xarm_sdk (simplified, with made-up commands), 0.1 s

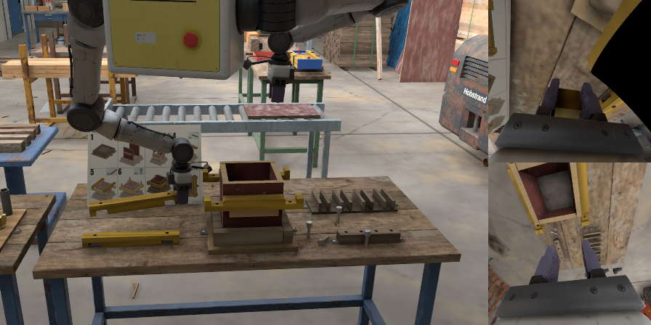R 350 -199 450, -1 5 -100, 95 30 0, 40. L 300 110 86, -3 4 -100, -84 -54 0, 35. Camera -1210 -423 826, 91 19 -36, 21 -98 2
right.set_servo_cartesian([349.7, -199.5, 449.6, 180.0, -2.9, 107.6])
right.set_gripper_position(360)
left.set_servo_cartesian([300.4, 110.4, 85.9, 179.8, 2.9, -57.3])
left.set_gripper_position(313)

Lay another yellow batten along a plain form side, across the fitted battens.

right.set_servo_cartesian([349.6, -199.6, 449.6, 180.0, -2.9, 107.6])
left.set_servo_cartesian([305.9, 109.5, 118.4, 179.8, 3.3, -48.9])
left.set_gripper_position(0)
